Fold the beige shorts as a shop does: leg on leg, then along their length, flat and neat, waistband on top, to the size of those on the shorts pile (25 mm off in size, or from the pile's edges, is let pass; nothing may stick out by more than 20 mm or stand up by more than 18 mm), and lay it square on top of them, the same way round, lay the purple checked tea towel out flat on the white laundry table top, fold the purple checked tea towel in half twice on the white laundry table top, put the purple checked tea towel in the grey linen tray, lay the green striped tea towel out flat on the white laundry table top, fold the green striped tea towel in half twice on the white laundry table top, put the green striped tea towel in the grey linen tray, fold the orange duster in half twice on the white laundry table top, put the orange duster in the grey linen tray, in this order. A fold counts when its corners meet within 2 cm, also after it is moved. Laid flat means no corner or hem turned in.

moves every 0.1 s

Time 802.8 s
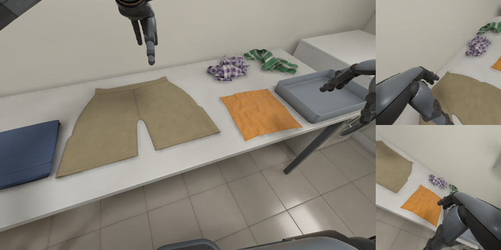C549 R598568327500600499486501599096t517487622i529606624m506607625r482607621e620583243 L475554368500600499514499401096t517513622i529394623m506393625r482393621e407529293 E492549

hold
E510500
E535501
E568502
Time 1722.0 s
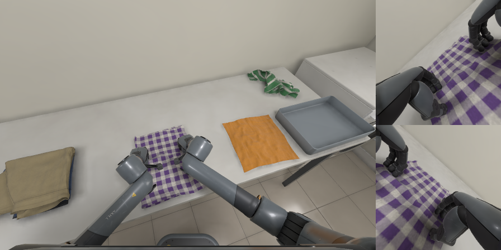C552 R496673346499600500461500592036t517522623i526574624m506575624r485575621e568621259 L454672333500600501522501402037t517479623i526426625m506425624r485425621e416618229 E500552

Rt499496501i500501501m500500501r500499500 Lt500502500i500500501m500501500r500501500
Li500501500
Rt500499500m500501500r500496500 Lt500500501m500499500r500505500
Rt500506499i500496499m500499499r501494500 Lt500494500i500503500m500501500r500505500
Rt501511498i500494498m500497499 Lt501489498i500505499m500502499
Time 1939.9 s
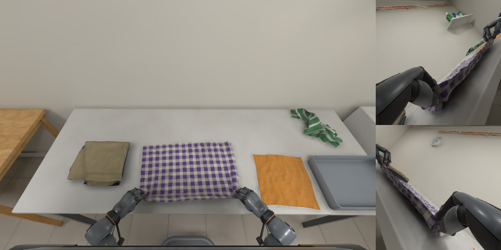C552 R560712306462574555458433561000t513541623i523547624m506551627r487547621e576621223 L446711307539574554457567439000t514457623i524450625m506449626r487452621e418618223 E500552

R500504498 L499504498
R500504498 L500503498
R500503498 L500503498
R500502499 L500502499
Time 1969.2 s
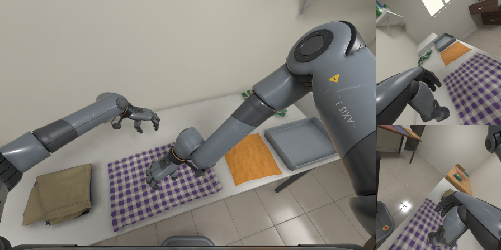C552 R479655305499600500407499464052t517513624i527582625m506581625r484582621e557537314 L455654367502600500407502464052t517487624i527419625m506419625r484419621e394584283 E500552

L497500499
hold
hold
hold
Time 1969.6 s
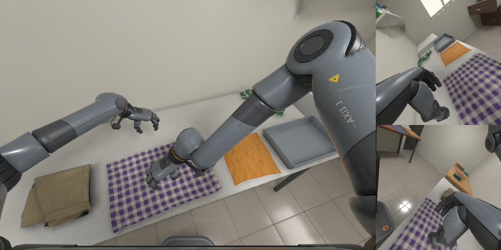C552 R479655305499600500407499464052t517513624i527582625m506581625r484582621e558537314 L455654367502600500407502464052t517487624i527419625m506419625r484419621e395583282 E500552

hold
hold
R500501500 L500501500
R500504500e500504500 L500504500e500504500
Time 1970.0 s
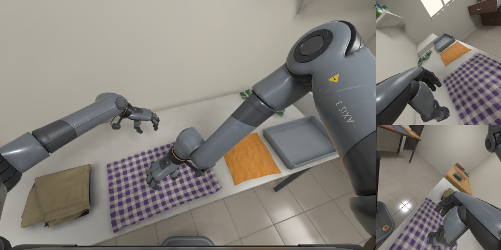C552 R479655305499600500407499464052t517513624i527582625m506581625r484582621e557538314 L455654367502600500407502464052t517487624i527419625m506419625r484419621e394584282 E500552

R500510500e500510500 L500510500e500510500
R500516500e500516500 L500515500e500516500
R500520500e500521500 L500520500e500520500
R500525500e501525500 L500525500e501523500
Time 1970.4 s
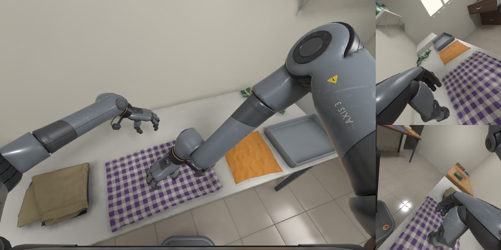C552 R479655305499600500407499464052t517513624i527582625m506581625r484582621e557538314 L455654367502600500407502464052t517487624i527419625m506419625r484419621e395584282 E500552

R500526500e501526501 L500526500e502523500
R500520500e501521500 L500521500e501520500
R500518500e501519500 L500519500e500519500
R500518500e500518500 L500517500e499518500
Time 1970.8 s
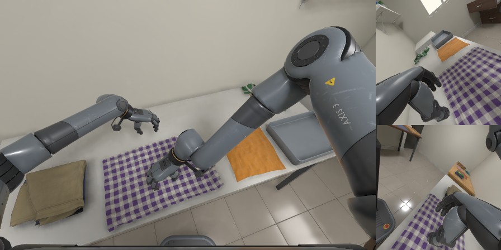C552 R479656305499600500407499464052t517513624i527582625m506581625r484582621e558540314 L455656367502600500407502464052t517487624i527419625m506419625r484419621e395584282 E500552

R500519499e500519500 L500518500e499519500
R500520500e500520500 L500520500e500520500
R500520500e500520500 L500521500e500521500
R500520500e500520500 L500520500e500521500
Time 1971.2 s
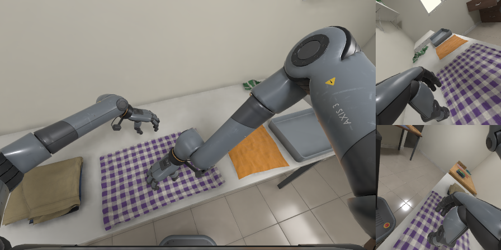C552 R479656305499600500407499464052t517513624i527582625m506581625r484582621e558541314 L455656367502600500407502464052t517487624i527419625m506419625r484419621e395585282 E500552

R500520500e500520500 L501520500e500520500
R501519500e500519500 L500519499e500520500
R500518500e500519500 L500518499e499519500
R500520500e500520500 L500520500e500520500
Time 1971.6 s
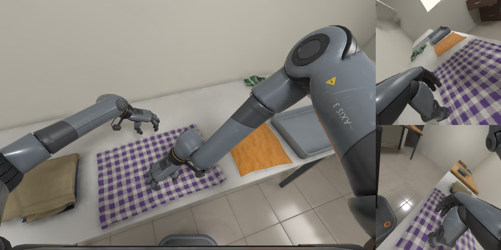C552 R479656305499600500407499464052t517513624i527582625m506581625r484582621e558539314 L455655367502600500407502464052t517487624i527419625m506419625r484419621e395584282 E500552

R500521500e500521500 L500520500e500520500
R500520499e500520500 L500520500e500520500
R500517500e500517500 L500518500e499519500
R500512500e500512499 L500512500e498517500
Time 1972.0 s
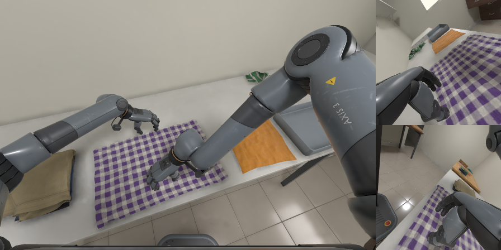C552 R479656305499600500407499464052t517513624i527582625m506581625r484582621e557539314 L455655367502600500407502464052t517487624i527419625m506419625r484419621e395584282 E500552

R501507500 L500506500
R500502499
hold
hold
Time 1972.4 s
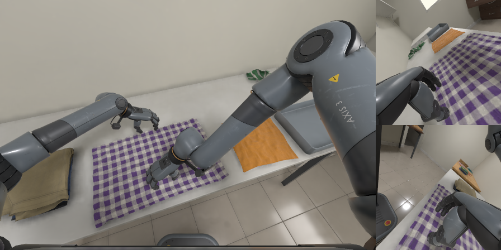C552 R479655305499600500407499464052t517513624i527582625m506581625r484582621e557537314 L455654367502600500407502464052t517487624i527419625m506419625r484419621e395584282 E500552

hold
hold
R500504500 L500503499
R501508499 L500507499
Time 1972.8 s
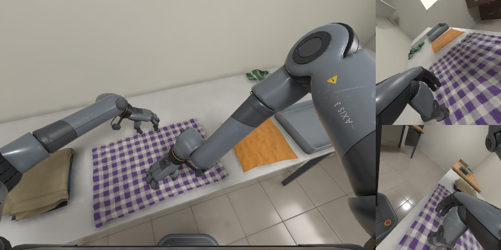C552 R479656305499600500407499464052t517513624i527582625m506581625r484582621e557538314 L455655367502600500407502464052t517487624i527419625m506419625r484419621e395584282 E500552

R501512499 L500512500
R500515500 L501515500
R500517500 L501517500
R500516500 L500516500
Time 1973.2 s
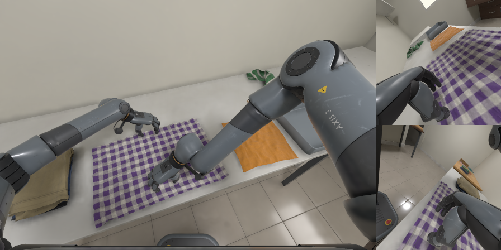C552 R479662304499600500407499464052t517513624i527582625m506581625r484582621e558545314 L455661367502600500407502464052t517487624i527419625m506419625r484419621e397587282 E500552

R500514500 L499515499
R501512499 L500513499
R501509500 L500509499500499501500
R500507500 L500506500
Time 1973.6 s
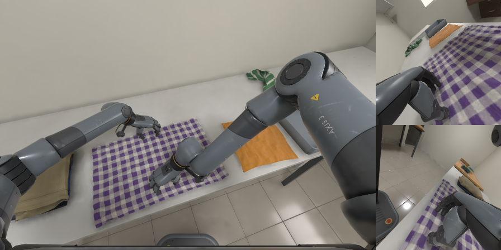C552 R479667304499600500407499464052t517513624i527582625m506581625r484582621e558550314 L455666367501600500407501463052t517487624i527419625m506419625r484419621e399589283 E500552

L500503500
L500501500
hold
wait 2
R500502500 L501501500
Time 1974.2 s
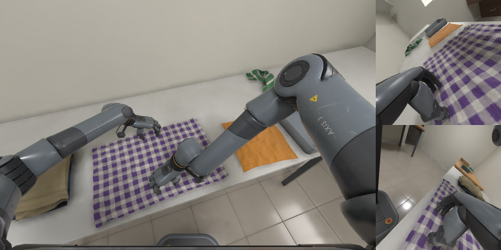C552 R479668304499600500407499464052t517513624i527582625m506581625r484582621e558551314 L455667367501600500407501463052t517487624i527419625m506419625r484419621e399589283 E500552

R500504500500500499500 L501503500
R500505499 L502505500
R500506500 L502507501
R501506500499499500500 L502507501501501499500
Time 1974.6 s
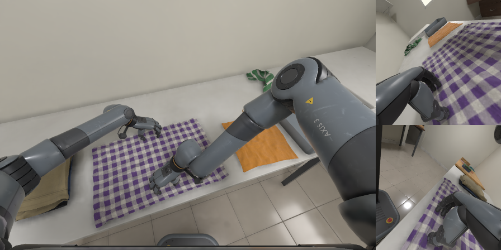C552 R479670304500600500407500463052t517513624i527582625m506581625r484582621e557552314 L455669367501600500407501463052t517487624i527419625m506419625r484419621e400590283 E500552

R501505500 L502505501
R499504500500500500500 L501504500500500500500
R500503500 L501503500
hold
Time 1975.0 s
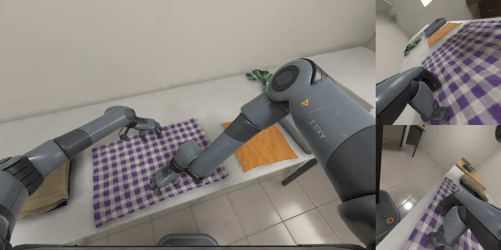C552 R479672304500600499407500463052t517513624i527582625m506581625r484582621e555553314 L456671367502600501407502464052t517487624i527419625m506419625r484419621e402591284 E500552

R500500500
hold
hold
R500500500
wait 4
R500501500 L500501500
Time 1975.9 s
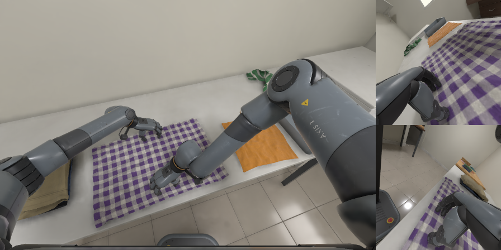C552 R479672304500600499407500463052t517513624i527582625m506581625r484582621e555553314 L456671367502600501407502464052t517487624i527419625m506419625r484419621e402591284 E500552

R500502500 L500502500
R500503500 L500502500
R500504499 L500503500
R500504499 L500503500
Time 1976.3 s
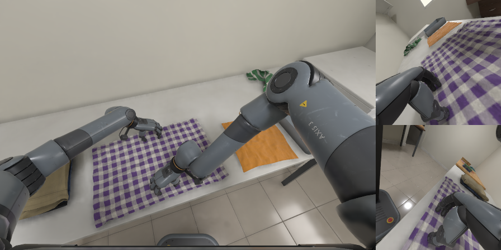C552 R479673304500600500407500463052t517512624i527582625m506581625r484582621e555554314 L456672367502600501407502464052t517487624i527419625m506419625r484419621e402592284 E500552

R501504499 L500503499
R501505500 L500504499
R501504500 L500504500
Ri500499500 Lt500500499
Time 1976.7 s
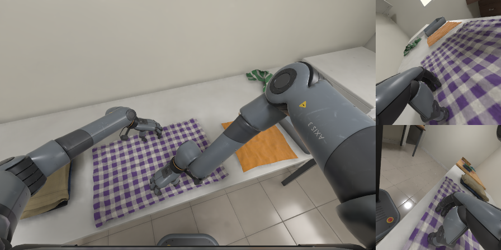C552 R479673305500600500407500463052t516512623i527581625m506581624r484582621e554554315 L456672368501600501407502464052t517488624i527419625m506419625r484419621e402592284 E500552

hold
Rm500501500 Lt500500499
hold
Rt501501500 L499504500t501499500
hold
Lt501499501
hold
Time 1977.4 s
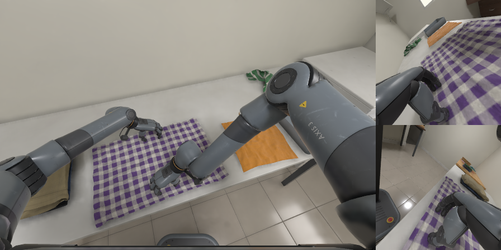C552 R479673305500600500407500463052t516512623i527581625m506581624r484582621e554554315 L456672368502600501407502464052t517488623i527419625m506419624r484419621e402592284 E500552

Lm500499500
Rm500501501
hold
Lt500499500
hold
Rt501501501
Lt500498500
Lm500501500
hold
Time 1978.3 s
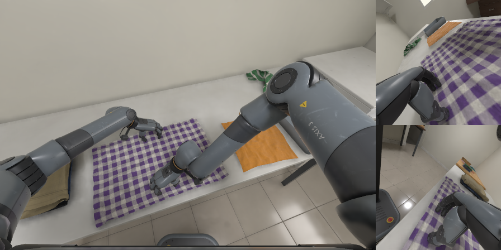C552 R479673305500600500407500463052t517513624i527581625m506581625r484582621e555554315 L456672368501600501407502464052t517488624i527419625m506419624r484419621e402592285 E500552

hold
hold
R501504500500500499500
Rt502501499
hold
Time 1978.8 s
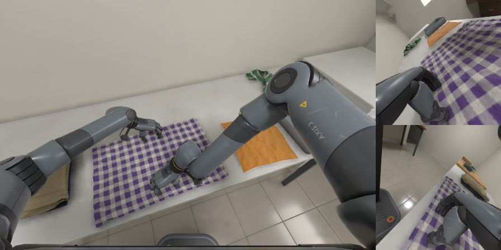C552 R479673305501600501407501463051t518513624i527581625m506581624r484582621e555554315 L456672368501600501407502464052t517488624i527419625m506419624r484419621e403592284 E500552

R501503500 Lm500499500
hold
Rt499499500
Ri500501500
Li500501500
hold
R500504500
L499504499499500500500t501498501
R501504500t499500500
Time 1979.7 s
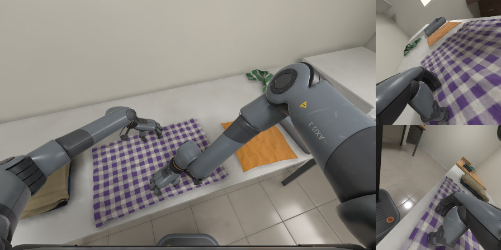C552 R479673305500600500407500463052t517513623i527581625m506580624r484582621e555555315 L456672368501600501407501464052t517488624i527419625m506419624r484419621e402592285 E500552

L500504500500500500500
Rm500502501 Lm500501500
Lt501498500
Rt499500501 Lt501498499
hold
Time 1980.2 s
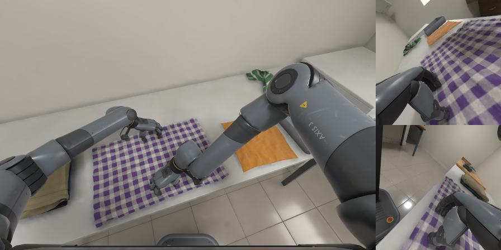C552 R479673305500600500407500463052t517513624i527581625m506581624r484582621e555555315 L456672368501600501407501464051t517487624i527420625m506419624r484419621e403592285 E500552

Rt500502500i500499500m500500501r500495500 Lt500499499i500501500r500504500
Rt500506499i500496500m500498500r501494500 Lt500495500i500504500m500502500r501507500
Rt500508499i500495500 Lt500491500i500506500m500503500
Rm500497500r500496500 Lt500492500
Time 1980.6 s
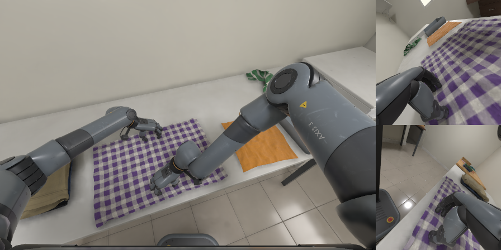C552 R479673304500600500407500463044t517518623i526578625m506579624r485576621e555555315 L456672368501600501407501464044t517483624i526423625m506421624r485425621e403592285 E500552

Rt501508500i500495500m500496500r500497500 L499505499t500491499i500506499m500504499r500503500
Rt501504500r500497500 Lt500494499r500504500
Rt500504500i500495500m500497500r500497500 Lt500496500i500503500m500503500
Rm500497500r500496500 L499504500t500501500i500499500m500501500r500499500
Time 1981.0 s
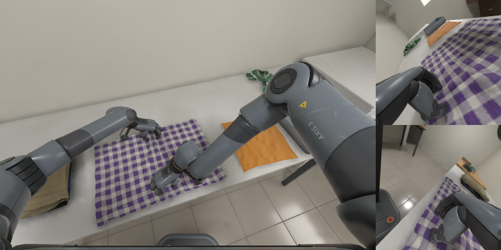C552 R479673304500600500407500463036t517522623i526575625m506576624r485572621e555554315 L456672368501600501407501464035t517478623i526427624m506425624r485429621e403592285 E500552

Lt500504501i500498501m500501501r500496500
Rt500501500m500498500r500497500 Li500497501
Ri500498500m500498500r500498500 Lt500501501i500499501m500499501r500502500
Rr500498500 Lt501495500i500502500m500501500r500506500
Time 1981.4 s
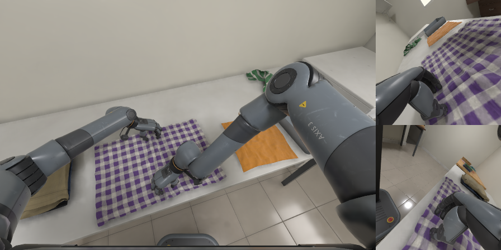C552 R479673304500600500407500463034t517523623i526574625m506573624r485569621e554554315 L456672368501600501407501464037t517480624i526427625m506425625r485427621e402592285 E500552

Rt500504499i500496499m500498500 Lt501490498i500505499m500502499
Rt501506499i500495499m500498500r500499500 Lt501489498i500506499m500503499
Rt501510498i499493499m500497499r500499500 Lt501487497i499507498m500504499r500502500
R501504501t501510498i500494499m500497499r500499500 Li500505499
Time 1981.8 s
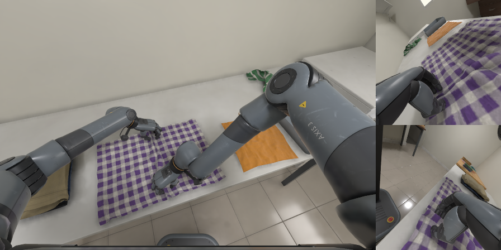C552 R479673304501600500407501463026t517528622i526569624m506571624r486568621e554554315 L456672368501600501407502464023t518469622i526432624m506428624r485431621e403592284 E500552

Rt501512497i499493499m500496499r500498500 Lt501491498i500506499m500504500r500502500
R501504500m500496500r500498500 L499504500t500495499m500503500r500503500
Rt500504500r500498500 Lt500498500
Rt499487504i500505502m500502502r500503500 Lt499502501i500501501m500501501r500503500
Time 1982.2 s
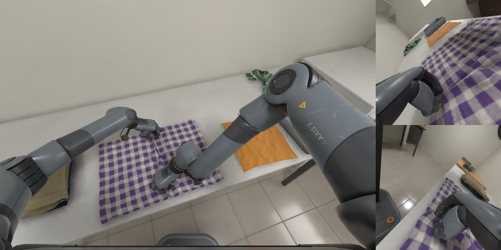C552 R479674304500600500407500463009t518539620i525563623m506566623r486566621e554555315 L456673368502600501407502464011t518462620i525437623m506432623r486434621e403592284 E500552

R501504501t499489504r500501500 L498504499i500500501m500501501r500503500
Rt499489502i500505502m500502502r500502500 Lt500503501
Rt499496501r500497500 Lt500500501i500501500m500502500r500502500
Rt500502500i500500501r500495500 Lt500500501r500502500
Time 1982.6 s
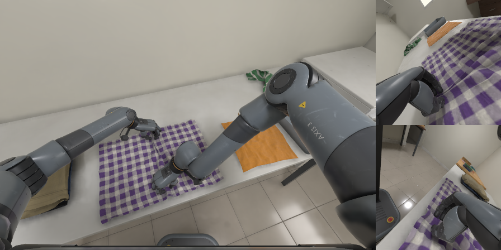C552 R479673305500600500407501463020t517530623i525565624m506567624r486566621e554554315 L456673368502600501407502464012t518464622i525438623m506434624r486437621e403592284 E500552

Rt500507499i500498500m500499500 Lt500501501i500500501
R501504500 Lr500502500
Rt501509498i500496499m500497500 Lt499500500i500500501
R502504501r500499500 Lm500501500
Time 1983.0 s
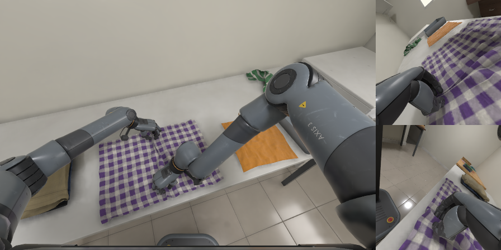C552 R479673304500600500407500463009t518538621i525563624m506565624r486562621e554555315 L456672368502600501407502464011t517464622i525438624m506435624r486439621e403592284 E500552

Rt501508498i500495499m500497500 Lt500496499i500502500m500502500r500501500
Ri500496499r500498500 Lt501495499i500503499m500503500
R501504501t499491503i500503501m500500501r500499500 Lt501490497i500506498m500504499
Rt499491503m500502501r500498500 L499504500t501491497i500506498r500501500
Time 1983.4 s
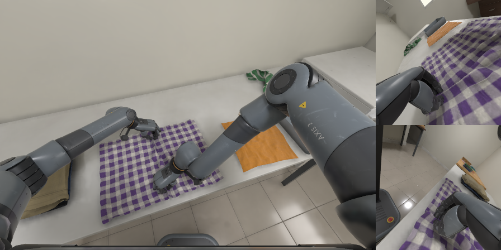C552 R479674304500600500407500463004t518540621i525560623m506562623r486561621e554555315 L456673368502600501407502464002t518459621i525442623m506438623r486440621e403592284 E500552

R501504501t499497501i500502501m500501501r500498500 L499504500i500504499r500502500
Rt500505499i500498500m500499500 Lt501496499i500503500m500501500
Rt501511496i500494498m500497499 Lt501493498i500505499m500502500
Rt501512496i499494498r500499500
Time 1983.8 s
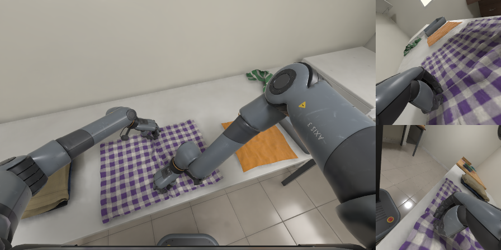C552 R479674304500600500407501463000t518543621i525558623m506561623r486559621e554555315 L456673368502600501407502464000t517457621i525442623m506440623r486442621e403592285 E500552

Rt501512495i499493498m500496499r500499500 L498505500t502488495i499508497m500503499r500501500
Li499508498m500503500r500502500
Rt502516493i499490497m500496499r500499500 Lt502485493i499510497m500504499
Rt503517492i499489496m500496499r500499500 L498504499t502484493i499511496
R501505501t503517492m500496499 Lt503482492i499512496m500504499r500501500
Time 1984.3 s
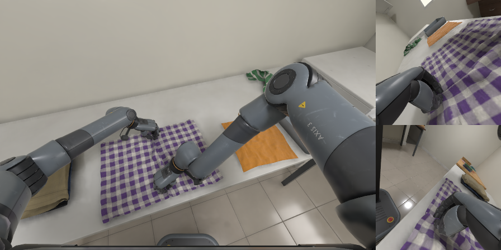C552 R479674304500600500407500463000t517544620i525558623m506559623r486558621e554555315 L456673368502600501407502464000t517456620i524443623m506442623r487444621e403592284 E500552

Rt503518492i499488496m500495499r500499500
Rr500499500 Lt503482491i499513495m500505498r500501500
R501504501r500498500 L499505500t503481491i499514495r500502500
Ri499487495m500495498 Lm500505498
Rt504519491
hold
Lm500505498
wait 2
R501499500 L498500500
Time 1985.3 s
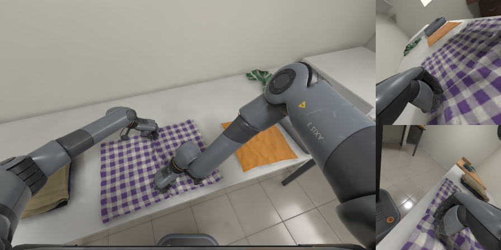C552 R479673305500600500407500463000t516545621i525558623m506558623r487556621e554554315 L456673368502600501407502464000t517457621i524443624m506443623r487446621e403592285 E500552

R501493500500501500500 L498494500
R500485500 L499485501500501501500t504480491i499514494
R501479500500501500500 L501478500500502501500m500505498
R500476499500501500500 L501476500
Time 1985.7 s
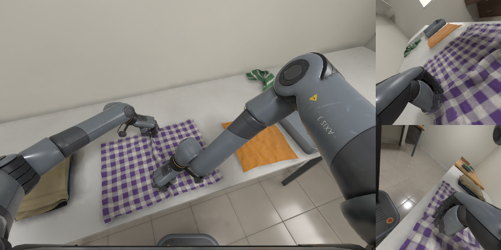C552 R479668304500600500407500464000t516545621i525558623m506558623r487556621e557550314 L456667367500600500406501465000t517456621i524443624m506443623r487446621e400590283 E500552

R500476499500501500500r500499500 L500476500499501501500i499515494m500506498r500501500
R500477500500502500500 L499477500499501501500
R500477500 L500477501500501500500
R501477499500501500500 L501477501500501500500t504480490
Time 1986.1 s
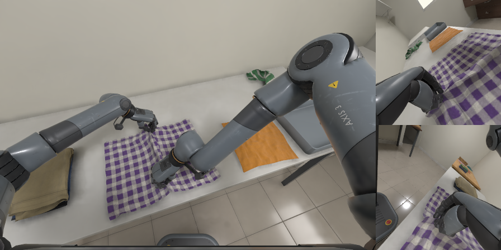C552 R479656304500600500406500466000t516545621i525558623m506558623r487555621e560542314 L456655367500600500406500467000t517456621i524443624m506443624r487447621e397586283 E500552

R500477499 L501476500500501500500
R500476500500501499500i499486495 L500476499
R500475500 L500475500500501499500
R500474499500500499500 L500475501500501498500
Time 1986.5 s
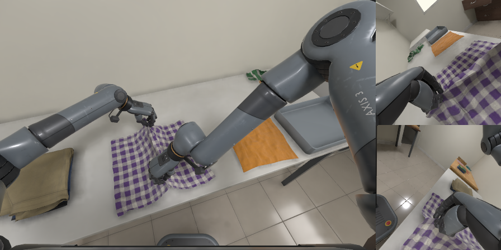C552 R479645304501600500405501468000t516545621i525558624m506558623r487555621e560531313 L456644367500600500405500468000t517456621i524443624m506443624r487447621e394582283 E500552

R500474499500500498500m500494498 L501474501
R500474500 L501473500500500499500e493488500
R500474500500500498500 L500473500501500498500e492487499
R500474499t504519491 L501474499
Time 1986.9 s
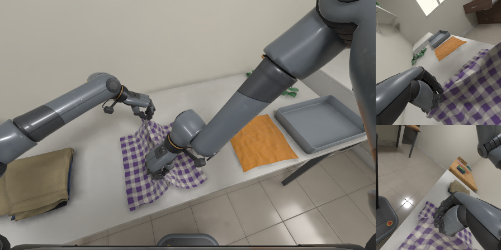C552 R480633304504600501405504468000t516545621i525558624m506557623r487555621e553514307 L456632368503600501405503468000t517456621i524443624m506443624r487447621e391577283 E500552

R500474499501500498500i499486495 L501474500500500499500
R501475499 L501475500500500499500
R501476500500500499500 L502475501500500498500
R501477500500500499500t504520491r500499500 L502477501500500498500
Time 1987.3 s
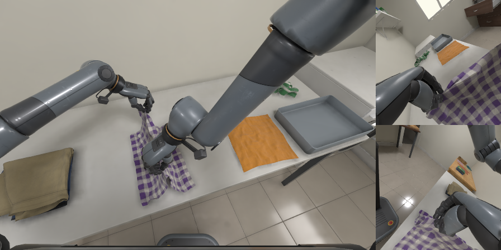C552 R480622304506600502405506468000t516545621i524558624m506557623r487555621e547500298 L457621368505600501405505468000t517456621i524443624m506443624r487447621e390573283 E500552

R501478500500500498500t504520490e484475476 L501478501
R501480500500500498500i499486494e485478477 L501480500501500499500
R501482500501500498500t504520490m500493497e488482479 L502481500501500498500
R501485500501500497500e488484480 L502484500501500497500
